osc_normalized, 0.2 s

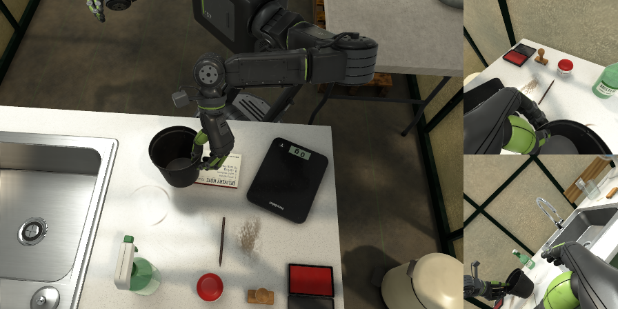R 360 -80 277, -1 99 -14, 100 1 -1, 96, tips 15 -12 123, 21 106 124, 4 106 125, -13 107 122, -28 104 102. L 467 371 158, 52 -17 -84, 7 -97 24, 1, tips 15 -38 124, 21 -53 124, 5 -55 125, -12 -49 122, -28 -51 109. Camera 642 687 891, -30 -34 -89, -75 66 0

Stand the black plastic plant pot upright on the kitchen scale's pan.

[0.000, 0.000, 0.000, 0.000, 0.000, 0.000, -1.00, 0.000, 0.000, 0.000, 0.000, 0.000, 0.000, 0.000, 0.000, 0.000, 0.000, 0.000, 0.000, 0.000, 0.000, 0.000, -0.217, 0.187, 0.010, 0.006, 0.007, 0.172, 0.99, 0.000, 0.000, 0.000, 0.000, 0.000, 0.000, 0.000, 0.000, 0.000, 0.000, 0.000, 0.000, 0.000, 0.000, 0.000]
